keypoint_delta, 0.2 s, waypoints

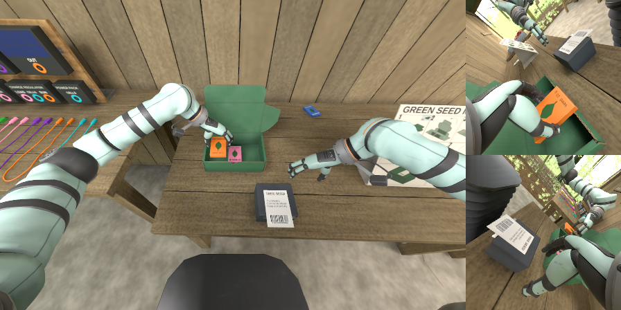R 220 414 232, 0 100 0, -99 0 17, 69, tips 13 -2 105, 18 80 105, 3 80 105. L -52 419 362, -1 100 -1, -100 -1 -2, 52, tips 12 -7 104, 18 -71 105, 4 -72 105. Base. Head 0 44. Camera 557, 0 80 60, 100 0 0

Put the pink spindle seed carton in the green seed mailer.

R508501495505499497496499498t500500500i500500500m500500500 L539507530518501503488500501t501492500i499505500m500504499 B500500500
